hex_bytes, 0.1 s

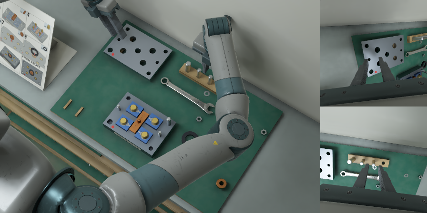R 129 1546 803, 0 100 0, 82 0 -57, 32. L -187 1578 975, 34 91 -24, 75 -42 -52, 35. Base. Camera 1658, -2 92 40, 100 3 0

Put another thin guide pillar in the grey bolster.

8097FC834800800800C0F800800800800800800B97800800800
